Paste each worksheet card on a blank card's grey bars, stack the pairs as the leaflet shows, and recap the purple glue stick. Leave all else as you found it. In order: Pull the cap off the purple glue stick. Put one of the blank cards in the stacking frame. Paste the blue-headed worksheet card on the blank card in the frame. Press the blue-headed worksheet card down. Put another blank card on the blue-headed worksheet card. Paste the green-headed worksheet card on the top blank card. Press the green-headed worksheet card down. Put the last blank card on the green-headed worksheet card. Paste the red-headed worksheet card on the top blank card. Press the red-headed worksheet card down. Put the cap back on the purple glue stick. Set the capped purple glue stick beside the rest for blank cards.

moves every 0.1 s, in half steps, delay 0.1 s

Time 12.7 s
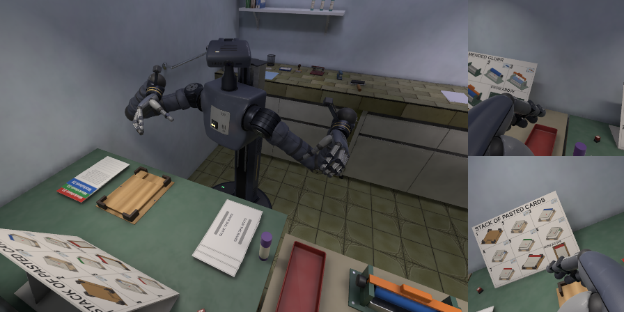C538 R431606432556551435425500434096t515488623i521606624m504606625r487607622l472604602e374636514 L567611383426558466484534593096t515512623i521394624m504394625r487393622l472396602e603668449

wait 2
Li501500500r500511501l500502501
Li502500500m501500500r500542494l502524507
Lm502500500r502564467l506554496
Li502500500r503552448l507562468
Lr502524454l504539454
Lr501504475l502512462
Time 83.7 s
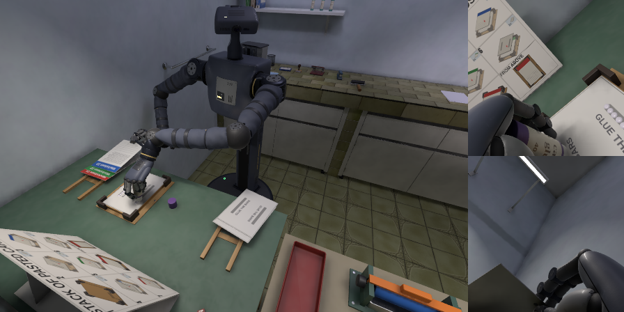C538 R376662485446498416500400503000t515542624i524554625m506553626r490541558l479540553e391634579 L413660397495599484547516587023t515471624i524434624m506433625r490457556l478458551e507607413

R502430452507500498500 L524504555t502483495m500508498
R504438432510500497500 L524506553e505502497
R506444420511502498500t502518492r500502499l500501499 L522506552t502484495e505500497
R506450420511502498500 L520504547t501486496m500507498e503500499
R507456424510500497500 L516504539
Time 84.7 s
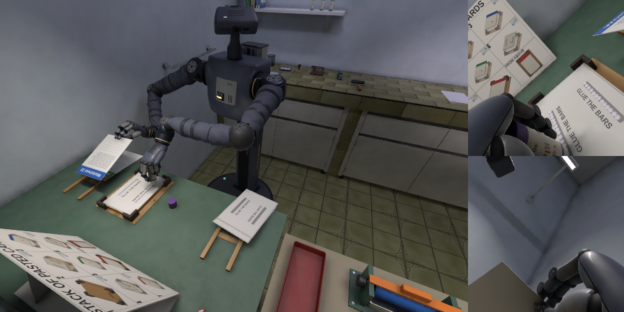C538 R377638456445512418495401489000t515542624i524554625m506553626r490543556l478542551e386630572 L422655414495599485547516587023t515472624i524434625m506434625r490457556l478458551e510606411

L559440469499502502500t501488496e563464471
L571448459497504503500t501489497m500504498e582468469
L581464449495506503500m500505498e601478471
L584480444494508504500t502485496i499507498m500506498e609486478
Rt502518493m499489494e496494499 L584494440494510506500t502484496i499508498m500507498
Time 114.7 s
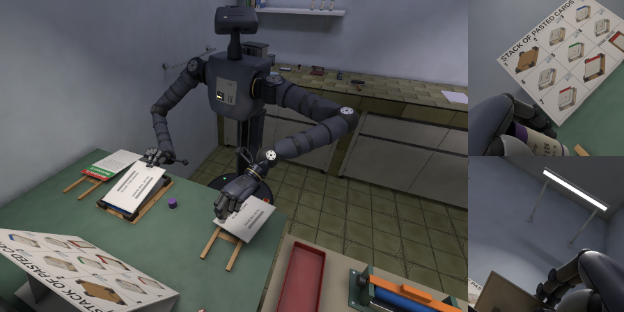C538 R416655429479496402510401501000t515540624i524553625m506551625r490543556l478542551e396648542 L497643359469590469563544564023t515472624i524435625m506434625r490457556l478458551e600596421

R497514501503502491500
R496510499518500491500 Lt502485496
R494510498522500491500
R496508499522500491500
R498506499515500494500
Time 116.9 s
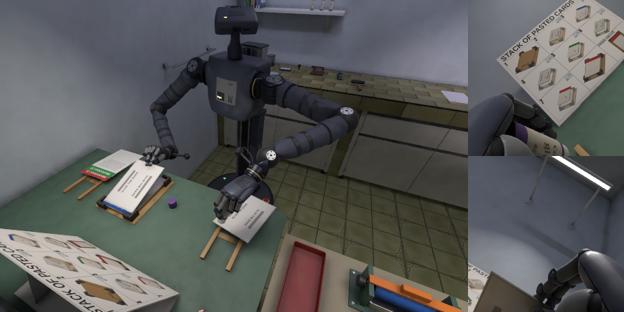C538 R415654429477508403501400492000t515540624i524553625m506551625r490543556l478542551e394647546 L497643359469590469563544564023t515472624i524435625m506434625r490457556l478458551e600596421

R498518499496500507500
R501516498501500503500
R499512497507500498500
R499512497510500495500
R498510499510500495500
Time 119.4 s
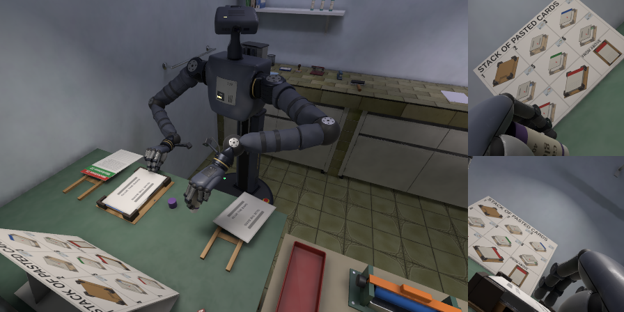C538 R416664433478553418487415449018t515530624i524563625m506563625r490540565l478539559e391642553 L471642369476593473560536571023t515472624i524435625m506434625r490457556l478458551e580599409

R505484561493514502500 L401490538504490493500e388500468
R495482572490524503500 L400492540506492494500e383500477
R486482578488530504500 L402492539506492494500e384498486
R479482580487532506500 L403492537506492494500e386498495
R464488581487528506500 L401494536506492496500e385494503
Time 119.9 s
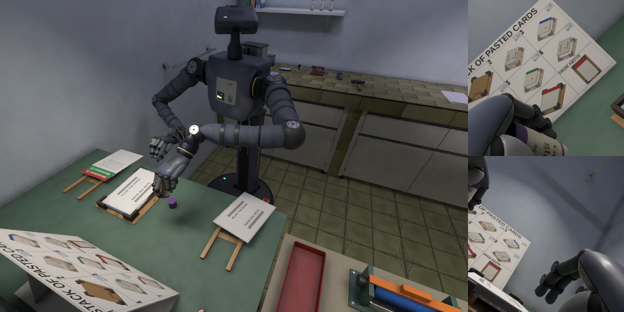C538 R415659451462546420480411458023t515528624i524566625m506565625r490540566l478539559e392642564 L444640379484596477556528578023t515472624i524435625m506434625r490457556l478458551e550599402

R446492579487522508500 L401492536506490496500e382494513
R428496570487514508500 L401492536504490493500e383490522
R416500562487508506500 L401494538506492494500
R411504558490502505500e482438547 L401496536506492496500
R412506555492500506500e486438542 L405500537506492496500
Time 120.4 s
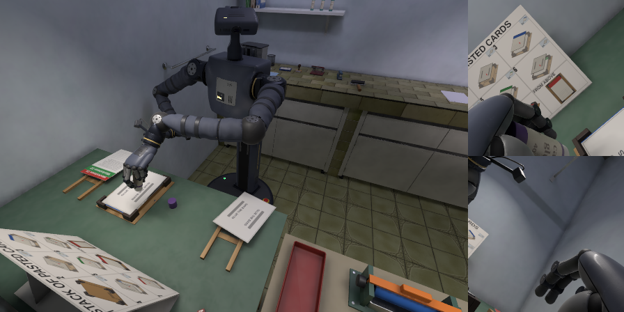C538 R397657471448534422481406472023t515528624i524566625m506565625r490540566l478539559e391635579 L418639390492598482551520584023t515472624i524435625m506434625r490457556l478458551e518597407

R417506552492500506500e491448533 L412512536503494497500
R424504548492500506500 L420526532501496498500
R441502537494502504500 L429538529501498498500
R458502524495502503500 L439544526
R479502512 L454538518
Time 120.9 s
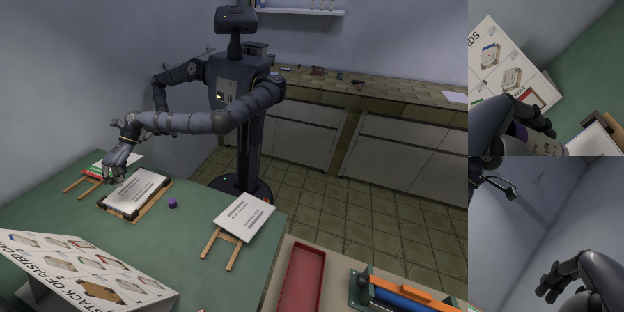C538 R377658483447527420485404478023t515528624i524566625m506565625r490540566l478539559e388622588 L396645399496599485547515587023t515472624i524435625m506434625r490457556l478458551e493599422

L468530512
L485516506
hold
hold
hold
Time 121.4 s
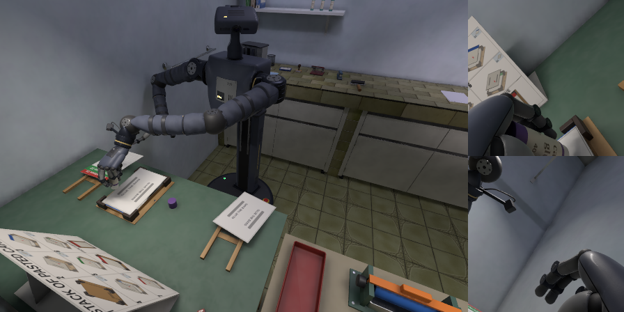C538 R376658484447526419485403479023t515528624i524566625m506565625r490540566l478539559e388621588 L390650401496599484547516587023t515472624i524435625m506434625r490457556l478458551e485602429

hold
hold
L515482494
L534464486
L558450473499500502500e557472443
L577450467499502502500i499506499
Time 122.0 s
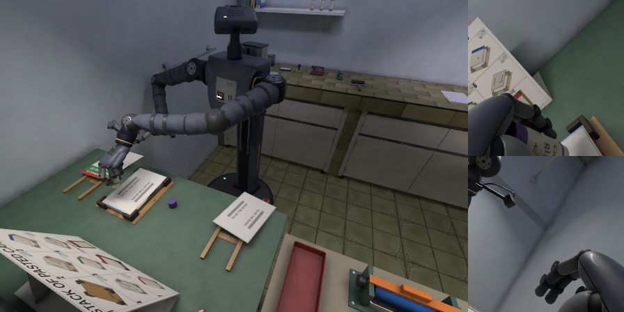C538 R376658484447526419485403479023t515528624i524566625m506565625r490540566l478539559e388621588 L393647400495599484547516587023t515472624i524435625m506434625r490457556l478458551e489601426

L593462464497504503500
R503498499t500504500i500497500m500496500 L602478461496506505500
R517496489503500499500t500505500i500496500m500495500 L606494460496508505500e621500442
R536494476505500497500i500496500m500496500 L608504461494510504500t501487496e619502454
R555490462508500494500t500504499i500498500m500498499 L608506461494510504500e622508465
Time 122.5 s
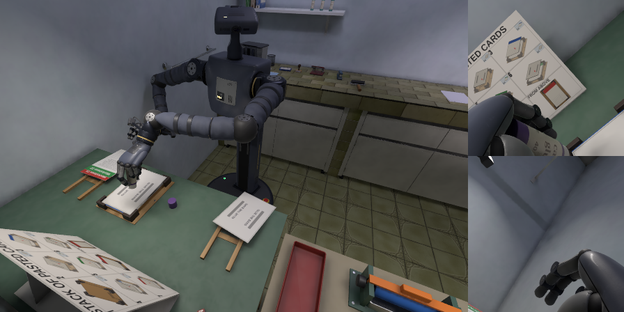C538 R377658483447527420485404478017t515531624i524563625m506563625r490540566l478539559e388621588 L417639390490598481550521584023t515471624i524434625m506433625r490457556l478458551e515597408

R569488452511500493500t500501500i500499500m500499500 L608508461494510504500t501488497m499505498e627506475
R577486446513500494500t500504499i500498499m500498499 L606506460494510506500i499506498e627506486
R581484443513500494500t501508498i499496499m500496499r500500497l501501498 L606508460494510506500e628506497
R583484442511500491500t500499500i500500501m500501500r500500501l501500500 L606508460494510506500e626502507
R581486441514498490500i500501501m500502501r500500501 L606506460494508504500t501486496m500506498
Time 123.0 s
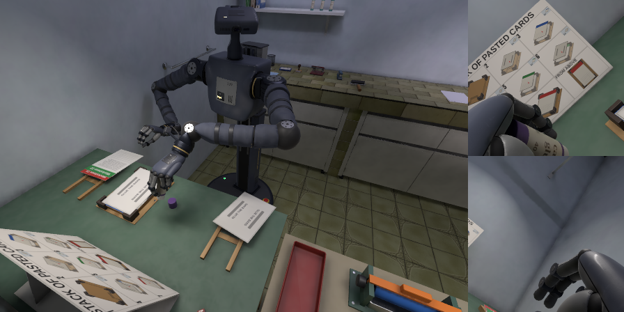C538 R395655470448537423479407469008t515536623i524560624m506559624r490540565l478539559e389631581 L446640379483595476556530577023t515472624i524434625m505434625r490457556l478458551e549599402

R572488436518498489500e514550429 L606506462494508504500
R560490428522500486500t500497501l500500501e514546416 L606506462494510506500t501485496i499507498
R540496427527500482500e510534415 L606508460494510506500
R522502429530500481500e506520420 L606508460494510506500
R512504432530500481500e502508420 L601506463494510506500
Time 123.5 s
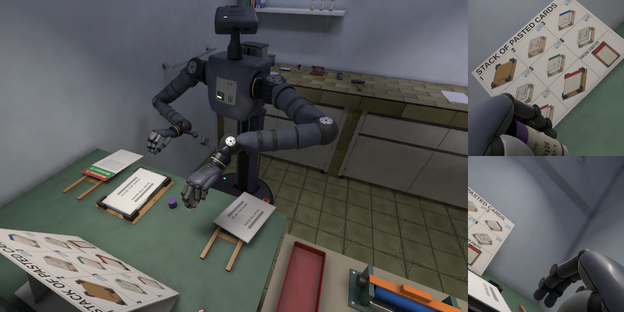C538 R413653452454557432468418453013t515533624i524561625m506561625r490540566l479539560e393644561 L474642368476593471561538570023t515471624i524434625m505434625r490457556l478458551e581599410

R508504433530500481500 L592504466494508506500
R508502439527498482500 L572504474496506505500
R507506448522498484500 L551504481497504503500
R504516463516500491500 L527502490
R503528480508500494500
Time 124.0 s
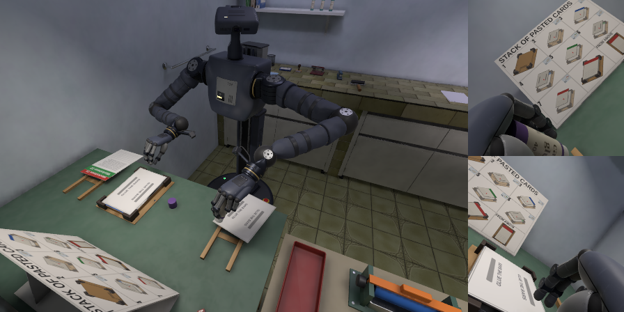C538 R416655435466579448457438434013t515533624i524561625m506561625r490540566l479539560e394645541 L496643359469590469563544563023t515471624i524434625m505434625r490457556l478458551e599596421

R501534492503500497500
R501534498
R497520495
R497506490e498496493 L500498500
R493500489
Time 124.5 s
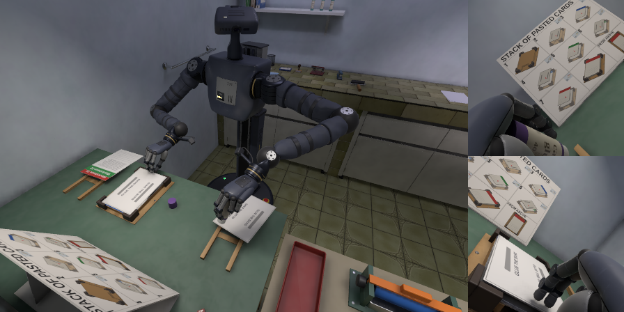C538 R416663432468582452455442432013t515533624i524561625m506561625r490540566l479539560e396647539 L497643359469590469564544563023t515471624i524434625m505434625r490457556l478458551e600596422

R495500490
hold
hold
R501490504
R503478510
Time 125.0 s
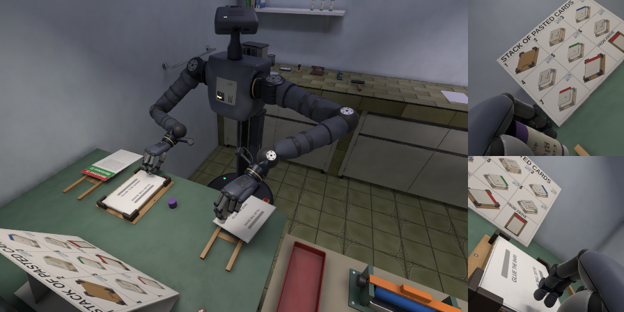C538 R415663430468582452455442432013t515532624i524561625m506561625r490540566l479539560e396646537 L497643359469590469563544563023t515471624i524434625m505434625r490457556l478458551e600596422

R503462510
R501452509t500496500i500504500m500504500 L497500501
R497466527489500507500i500505500m500505500 L480498508503498499500
R493488551478500514500m500504500e489500557 L459496516503496497500
R491500569473500518500e489502581 L432494526504494495500
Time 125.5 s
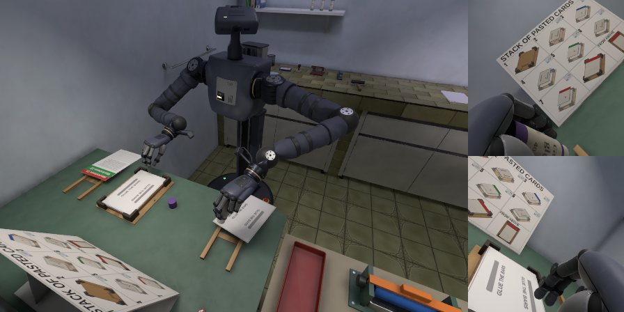C538 R416654433467579449456439434019t515530624i524563625m506564625r490540566l479539560e394645539 L495643359469590469563543564023t515471624i524434625m505434625r490457556l478458551e599596421

R489500575470500519500e495502589 L415492532504494495500t500486496m501506498
R489502576468500519500e499498590 L406492536506492494500
R487502576470500519500e500490589 L403492537506490494500
R469504578470500519500e495474589 L401494538506490494500
R450508580473500518500e489456589 L401494538506492494500e393500461
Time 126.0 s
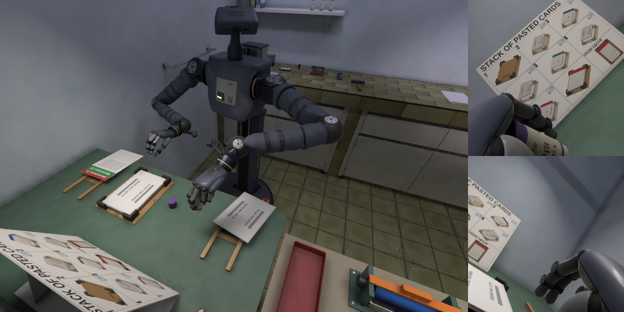C538 R412653452454556431469417453022t515529624i524566626m506565625r490540566l479539560e393644562 L474642368476593472561537570023t514471624i524434625m506433625r490457556l478458551e581599409

R431514574478500514500e484444579 L399492537506492494500e388496468
R419516565484500509500 L401492536506490494500e388498477
R414516560487500508500 L401494536506490494500e382496485
R414514560487500508500 L401494536506492494500
R419514557489500509500 L401492536506492494500
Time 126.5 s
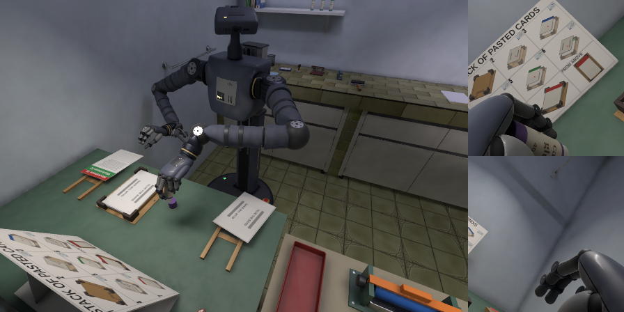C538 R394655471449537422480407470022t515529624i524566626m506565625r490540566l479539560e389630582 L447640378484596476556529577023t514471624i524434625m507433625r490457556l478458551e550599402

R427512553489502507500 L403492537506490496500
R442510541492502506500 L403492537506490496500e383488522
R459506528494500504500 L401492536506492494500
R480502514 L401494536504492493500
R494500504 L403502537504492495500
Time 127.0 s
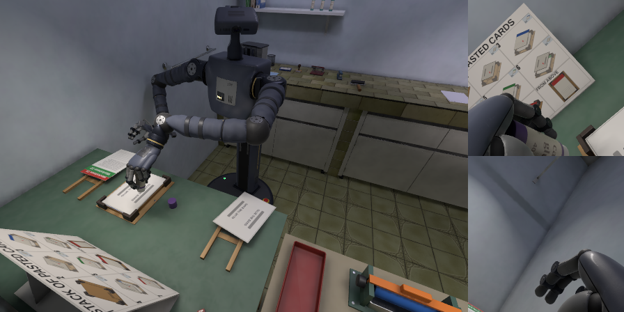C538 R377658484447526419486404478022t515529624i524566626m506565625r490540566l479539560e388621589 L420639388491598481551521584023t514471624i524434625m507433625r490457556l478458551e518597407

L410512535503494497500t502486496
L421526532503496499500
L431538529e431512553
L439542526500498500500
L453538520
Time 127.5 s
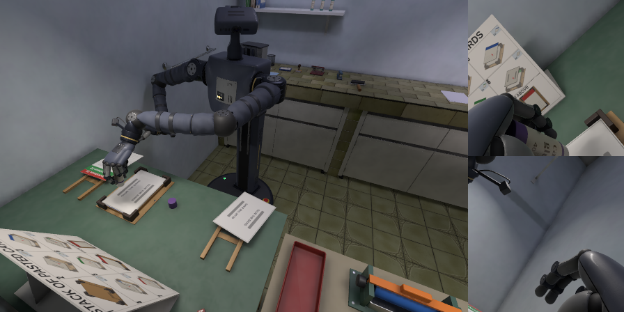C538 R376658484447526419486403478022t515529624i524566626m506565625r490540566l479539560e388621589 L397644398496599485547516587023t515471624i524434625m507433625r490457556l478458551e493599422

L468530514
L484516505
hold
hold
L503500499
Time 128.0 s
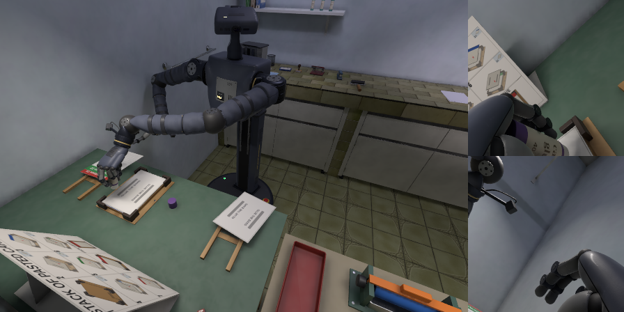C538 R376658484447526419486404478022t515529624i524566626m506565625r490540566l479539560e388621589 L390650402496599484547516587023t515471624i524434625m507433625r490457556l478458551e485602430

R500504500497500501500 L503502499
R501516503492500504500 L501516498501502503500
R504530508487500506500 L501532498
R505546510480498510500 L503536499
R507558511474496514500 L501530498
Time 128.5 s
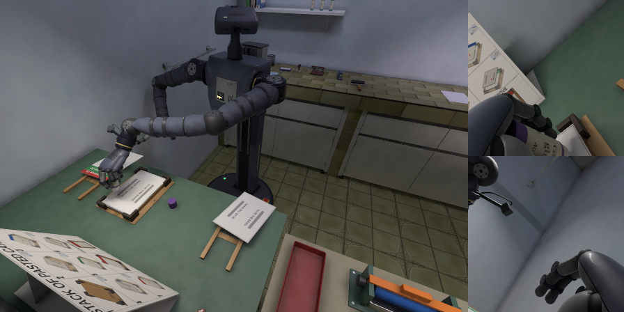C538 R376661485446521418488402483022t515529624i524566626m506565625r490540566l479539560e389625588 L390654401495599485547516587023t515471624i524434625m507433625r490457556l478458551e486604429

R504558508476496515500 L500526500
R501550498479498512500 L501522503
R490530480487498508500 L508514515
R480512466494500504500 L515506530
R477502463e496510467 L521506543e517500482
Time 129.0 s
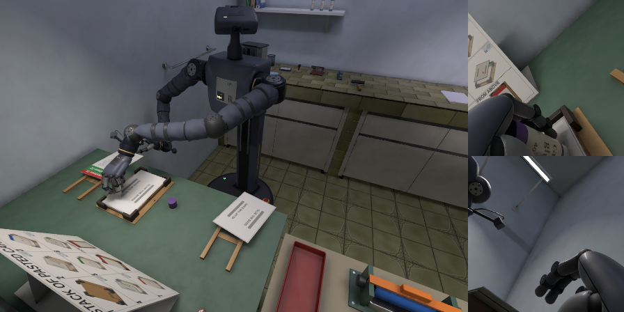C538 R376674485448498415500400502022t515529624i524566626m506565625r490540566l479539560e395641577 L390659402494599485547516587023t515471624i524434625m507433625r490457556l478458551e486607430

R480500466t500504500i500495500m500496500 L524506548t503485496i498508498m499508498e518500483
R488498479501500498500t500505500m500495500 L524506553e515502486
Rt500505500i500494500m500495500 L524506553e512502489
Rt500504500i500494500m500495500 L524506553503500499500
Rt500504500i500494500m500495500 L523506550
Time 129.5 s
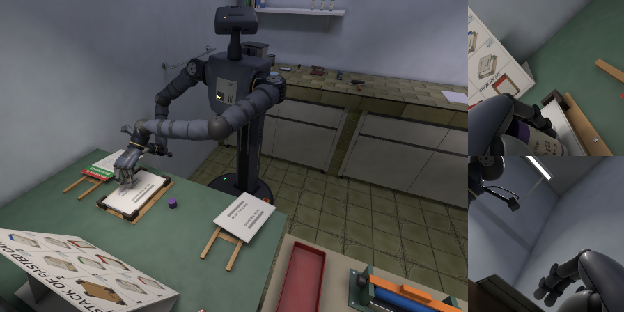C538 R372674478448497415500400503013t515533624i524561626m506561625r490540566l479539560e394643572 L396659414494599484547517587022t516471624i524434625m505433625r490457556l478458551e490607426

Rt500504500i500494500m500495500 L519506542
Rt500505500i500494500m500495500 L514504532t500486496m501507498
Rt500505500i500495500m500495500 L508488520
Rt500505500m500495500 L506472502
Rt500503499i499496499m500499499 L510474472
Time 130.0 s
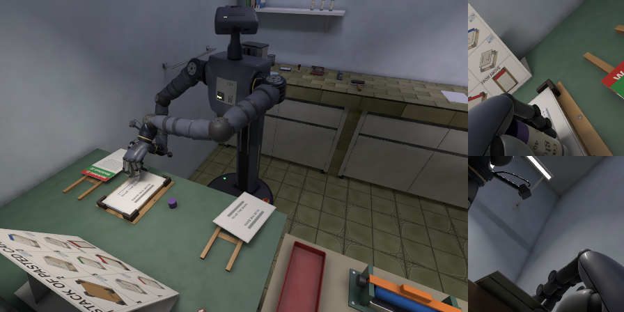C538 R372674478448497415500400503000t515538625i524553626m506554626r490540566l479539560e394643572 L401659424494599485547516587023t516471624i524434625m506433625r490457556l478458551e492608425

Rt501511496i498493497m499496497r500500498l500500498 L519490443
Rt502518492i497490495m499493495r500500497 L526498416t500487497m500507498e539488467
Rt502520492l501500497 L532498401
R500500500i497489495m500492496r500500497l501501497 L532498401
Ri497489496r500500497 L528502410t500487497i499506499m500505498
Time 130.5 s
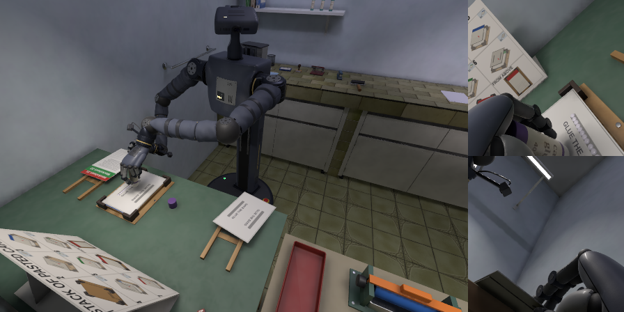C538 R372674478448497415500400503000t515540624i524552625m506552624r490540564l479539558e394643572 L406655407494599485547516587023t516472624i524434625m506434625r490457556l478458551e499605418

Rr500500497l500500498 L521506433t500488497
R501498503r500500497l500500498 L514512458t500489497i499505499
R504486508 L506520481t500491498m500504499
R508470513m498493497r500501497l500501498 L503522497t500492498i499505499
R506452513 L508516515i499504499
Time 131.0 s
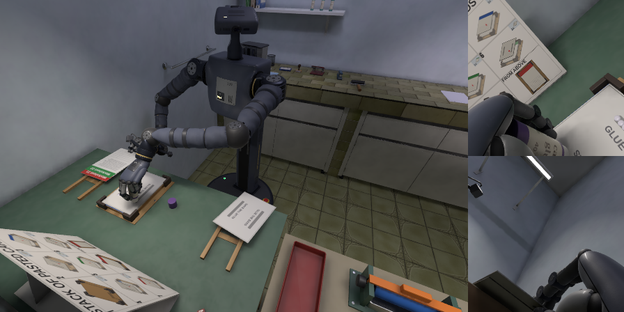C538 R372672478448497415500400503000t515540624i523551626m507551624r490540560l479540554e394642573 L410658392494599486547515587023t515472624i524434625m506433625r490457556l478458551e506607414

R504440506 L514508532t501493498m500504499e506500496
R503424492500500500500r500501498l500501498 L521506543m500503499e511498493
R502414475503500499500 L523506550m500504499e513502494
R507416449507502498500 L524506553t501491498i499505498m500505498e508506496
R512426428512502496500r499501499 L524506555t501489497i499506498m500506498e510508497
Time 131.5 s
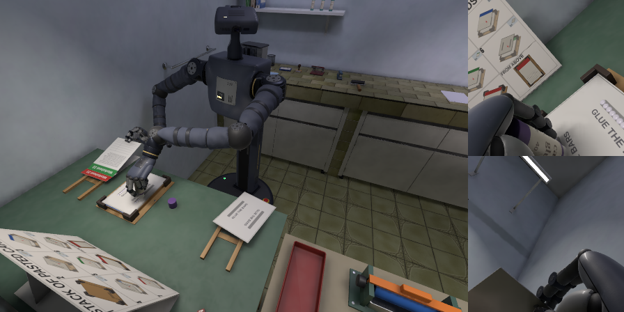C538 R373655478447499415499400502000t515540624i523551626m506552625r490542557l478541551e389632580 L414659400494599485547516587024t515472624i524434625m506433625r490457556l478458551e508607412

R512436420514502496500 L524506553t501488497i499507498e507508498
R514444422514502496500 L524506548t501486496m500507498e503502499
R510456438510502497500 L519506542t501484496i499508498
R508470456507502498500 L514502532
R503484478 L508486520
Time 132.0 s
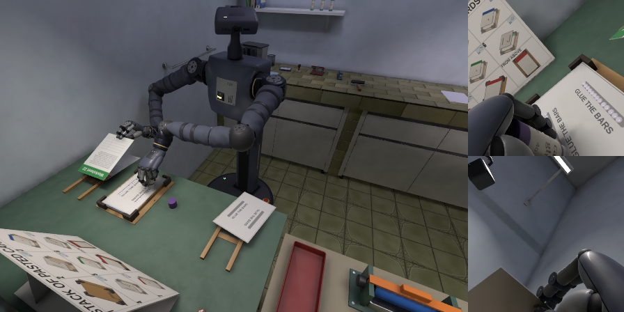C538 R377639459446510417496401491000t515540624i523551626m506552625r490542556l478542551e386630574 L420660412494599485547517587023t515471624i524434625m506433625r490457556l478458551e510608412

L506468506
L516452495t502487496i498507498
L534448486t501488497m500507498
L553442474t501489497i499506499m500506498
L567442464497502501500e574468470
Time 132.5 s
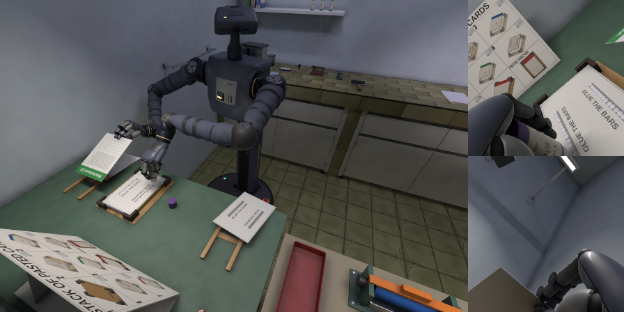C538 R377637456445512417495401489000t515540624i523551626m506552625r490542556l478542551e386630572 L424651413494599485547516587023t515471624i524434625m506433625r490457556l478458551e514604409

L577454454497506503500e592472470
L581474447494508504500t501489497e606482475
L583490442494508506500t501490497i499505498m500505498e611490483
L584498438492510506500t501491498
L584504438492510506500
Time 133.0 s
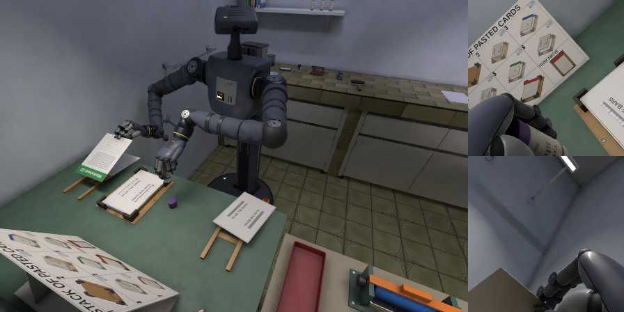C538 R377637456445512417495401489000t515540624i523551626m506552625r490542556l478542551e386630572 L444641400489598482551521583023t515472624i524434625m506433625r490457556l478458551e539599402

L584504438491510508500t501488497i499505499
L584504438491512508500t501486496i499506499m500506498
L584504438492512506500t501485496e613492528
L583504437494510506500t501486496
L583504437493510508500
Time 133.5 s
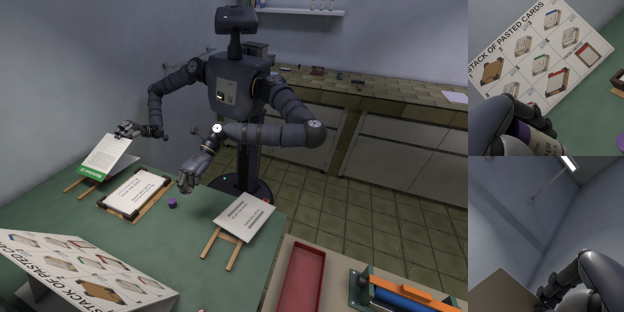C538 R377637456445511417495401489000t515540624i523551626m506552625r490542556l478542551e386630572 L467642383481595475558531575023t515472624i524434625m506433625r490457556l478458551e571599406

L584504438491510508500t501488497
L584504438491510508500
L579504440491510508500
L571504446494510506500
L554502459496506505500
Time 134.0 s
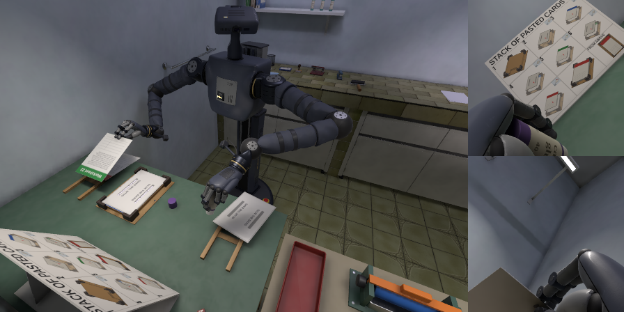C538 R377637456445511417495401489000t515540624i523551626m506552625r490542556l478542551e386630572 L488643366473591470562540567023t515472624i524434625m506433625r490457556l478458551e594597417

L539500473497504503500t501489497i499505498m500505498
L520500486
hold
Lt501487497i499506499
Lt501485496i499507498m500507498
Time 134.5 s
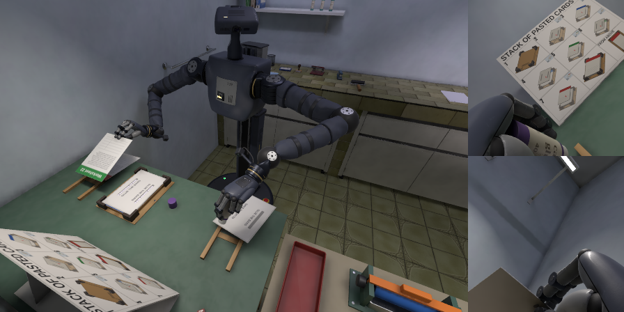C538 R377637456445512417495401489000t515540624i523551626m506552625r490542556l478542551e386630572 L497643359469590469564544564023t515472624i524434625m506433625r490457556l478458551e600596422

R503500499t502518493m500491495r500501500 Lt502484496
R519502487 Lt502485496
R539506473499500502500 Lt501486496
R561510457496500505500
R576512445496500507500e521552437 Lt501487497i498507499
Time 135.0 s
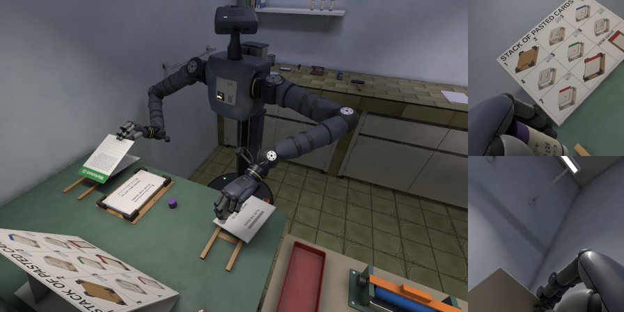C538 R381638453445511417496401489000t515540624i523551626m507552625r490543556l478542551e387633570 L497643359469590469564544564023t515471624i524434625m506433625r490457556l478458551e600596422

R586514440496500507500e526552429 Li498506499m500506498
R586512438495498509500 Lt501488497
R588512439495498509500 Lt501488497
R583514442497500508500 Lt501489497i499505498m500505498
R569520452498500506500 Lt501490498
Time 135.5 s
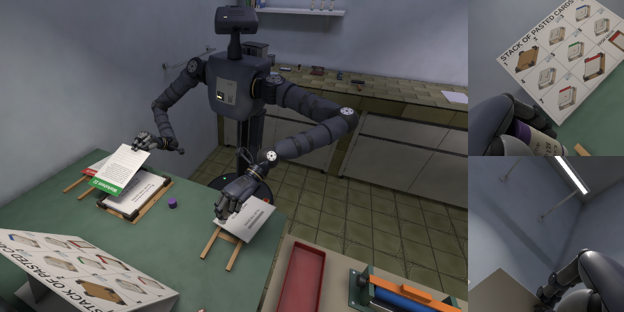C538 R403641437445503417503400494000t515540624i523551626m507552625r490543556l478542551e395648551 L497643359469590469564544564023t515472624i523434625m506433625r490457556l478458551e600596422

R550524466496498505500 Lt501491498i499505499m500504499
R527532482 Lt501490498
R513536492e511508485 Lt501488497m500505499
R505530497 Lt501489497
R502520501 Lt501490497
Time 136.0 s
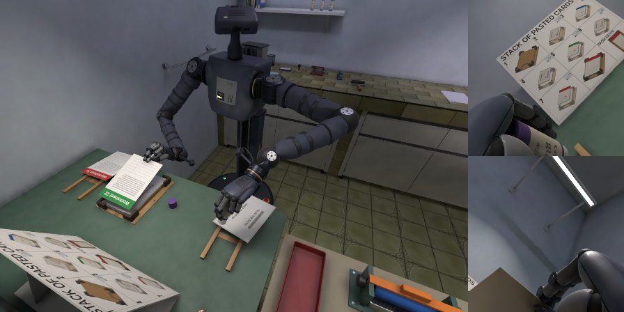C538 R415648429445500416507400496000t515540624i523551626m507552625r490543556l478542551e403654540 L497644359469590469564544564023t515472625i524434625m506433625r490457556l478458551e600596421

R501518503499500502500 Lt500492498m500504499
R502516501497500501500 Li500504498
R504514499496500501500
R507512498 Li500504499
R507508498497500501500 Lt501490498i499505499m500505498
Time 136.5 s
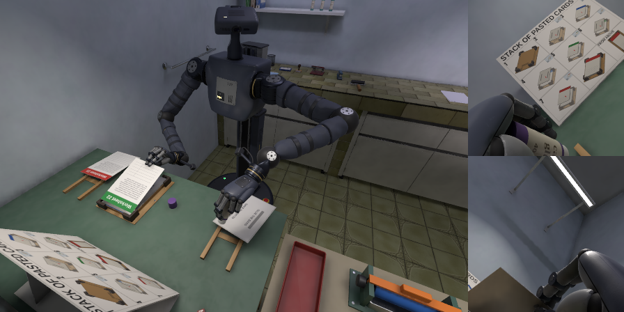C538 R415653429445498416508400498000t515540624i523551626m507552625r490543556l478542551e405656539 L497643359469590469564544564024t515472624i524434625m506433626r490457556l478458551e600596422

R504506499 Lt501488497m499506498
R501510503497502497500
R501514503492502493500 Lt501489497m500505498
R501516503491502490500
R499516502492504491500
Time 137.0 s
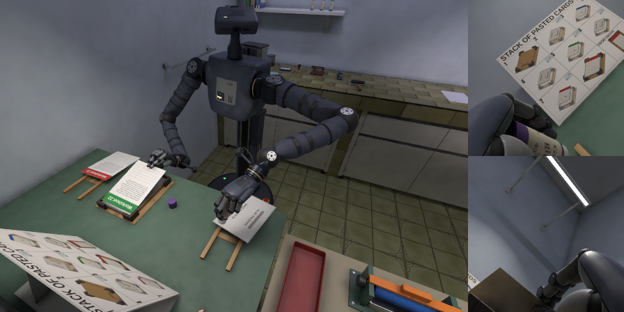C538 R417656429445496417506400501000t515540624i523551626m507552625r490543556l478542551e408658537 L497643359469590469564544564023t515472624i524434625m506433625r490457556l478458551e600596422

R498512499503502491500
R497508497516500491500
R492504497522500491500
R494504498520500492500
R498502499512500496500
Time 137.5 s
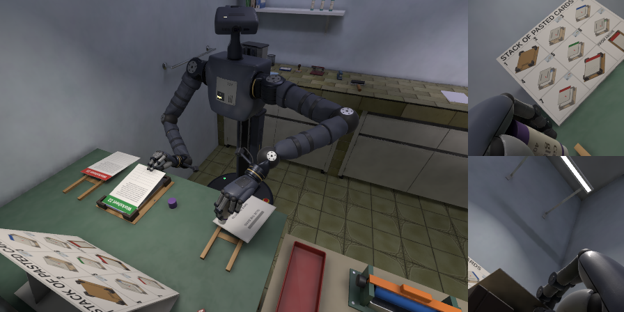C538 R416659428443506418497400495000t515540624i523551626m507552625r490543556l478542551e409659538 L497644359469590469564544564023t515472624i524434625m506433625r490457556l478458551e600596422

hold
R500500500
hold
hold
hold
R497500497509500492500t501509497i499495498m499496498
